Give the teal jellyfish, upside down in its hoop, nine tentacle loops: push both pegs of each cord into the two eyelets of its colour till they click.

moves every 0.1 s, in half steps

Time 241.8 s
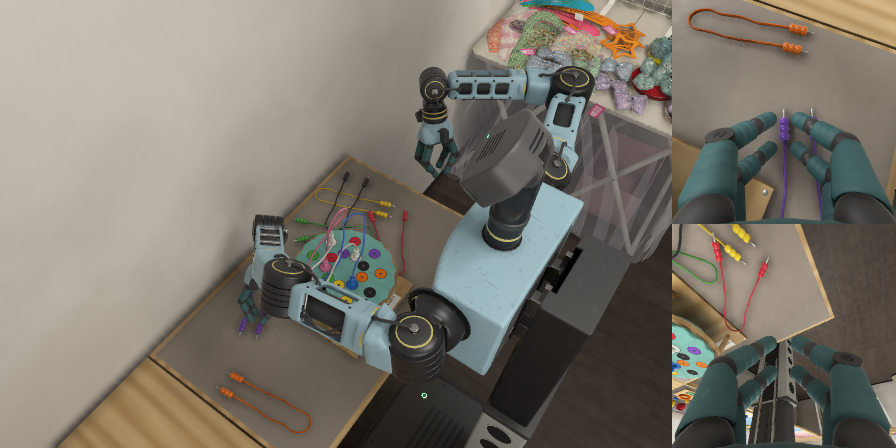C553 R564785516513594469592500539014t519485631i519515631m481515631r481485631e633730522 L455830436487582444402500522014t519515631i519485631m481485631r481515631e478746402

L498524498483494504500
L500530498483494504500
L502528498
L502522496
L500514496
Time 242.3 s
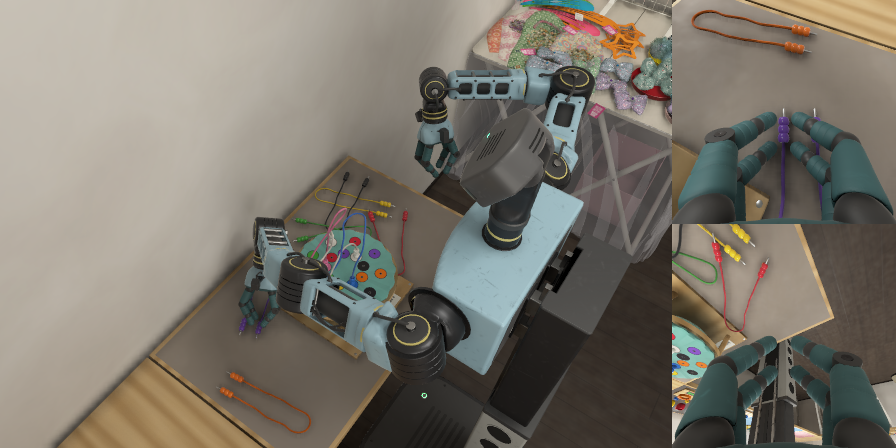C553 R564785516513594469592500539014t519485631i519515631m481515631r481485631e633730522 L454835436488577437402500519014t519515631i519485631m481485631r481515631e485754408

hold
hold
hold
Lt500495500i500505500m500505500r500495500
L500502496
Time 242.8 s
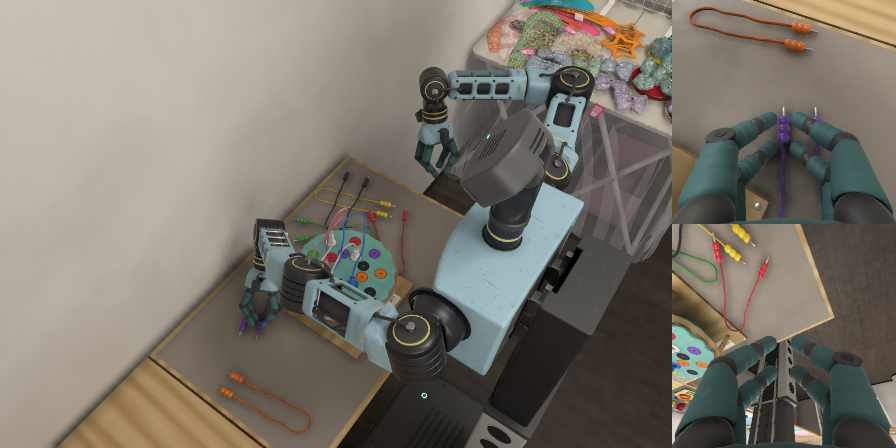C553 R564785516513594469592500539014t519485631i519515631m481515631r481485631e633730522 L454836436487577437402500519011t519513631i519486631m481486631r481513631e486754409

Lt500495500m500505500r500495500
Lt500495500i500505500m500506500r500495500
Lt500495500i500505500m500506500r500495500
Lt500495500i500505500m500506499r500495500
Lt500495500i500505500m500507499r500495500
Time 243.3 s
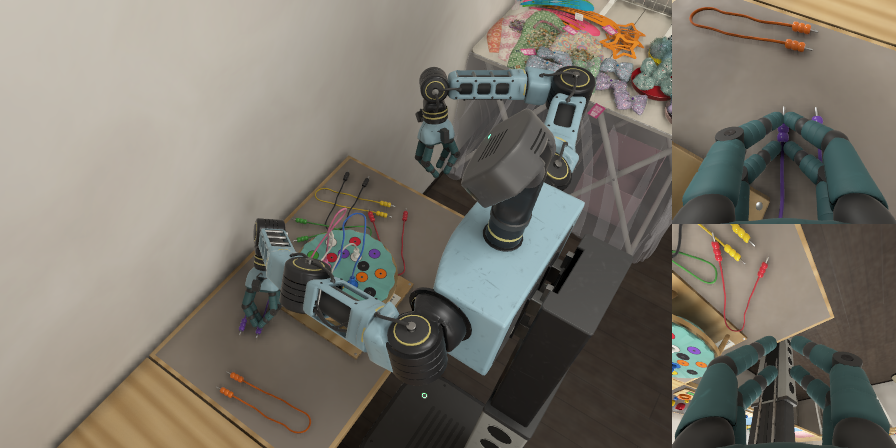C553 R564785516513594469592500539014t519485631i519515631m481515631r481485631e633730522 L454835436488577437402500519000t519506632i519492631m481489632r481507631e486754409

L499502496t500494500i500505500m500507499r500494500
Lt500494499i500506499r500494499
L499500496i500507499m500508499r500494499
L499498494500500500500m500507498r500497498
L499478494502500500500t500491496i500512494m500513494r500489494
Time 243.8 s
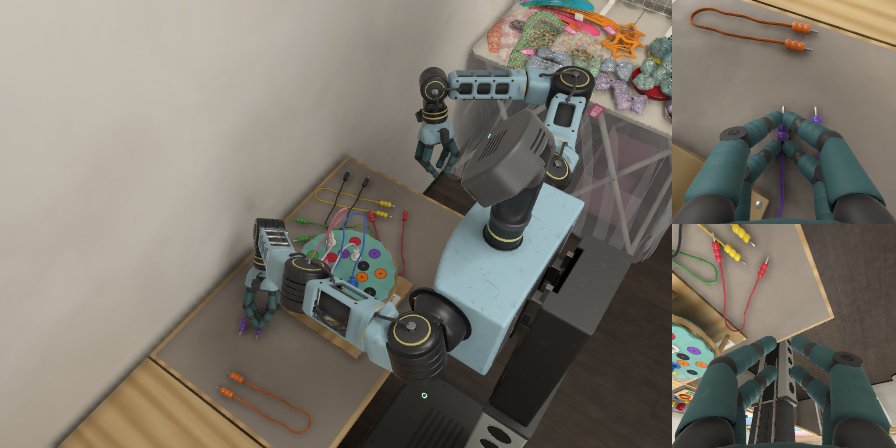C553 R564785516513594469592500539014t519485631i519515631m481515631r481485631e632730522 L454835436488577437402500519000t519505633i519492633m481490633r481506633e486754409

L499454494506498499500t500484491i500523487m500523487r500478487
L501416494514494498500t500477486i500532478m500532479r500468479
L503386492523490497500t500476485i500534476m500535477r500466477
L503362490531484496500
L503358488535484494500
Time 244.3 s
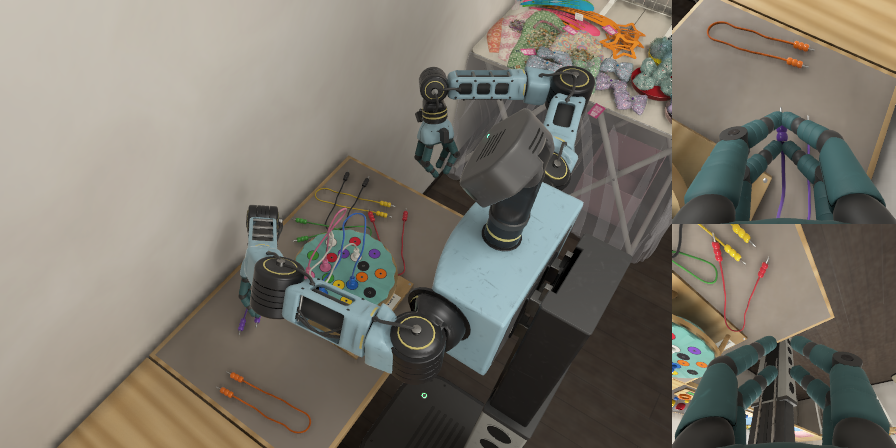C553 R564785516513594469592500539014t519485631i519515631m481515631r481485631e633730522 L454818435491584447401499514000t519503632i519493632m481491633r481506632e474740399

L503392490527486495500e462420429
L503434492
hold
L500490498502498498500
hold
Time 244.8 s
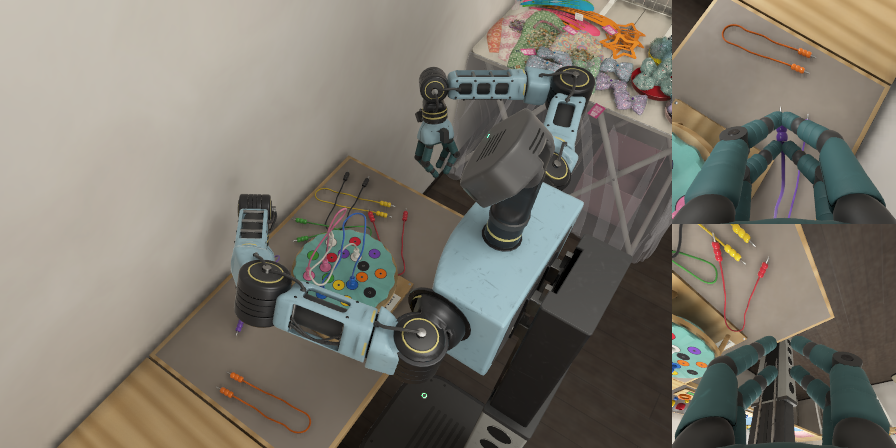C553 R564785516513594469592500539014t519485631i519515631m481515631r481485631e633730522 L455807435495589455400500510000t519503632i519493632m481491633r481506632e469730389

hold
L500498496
hold
hold
hold
hold
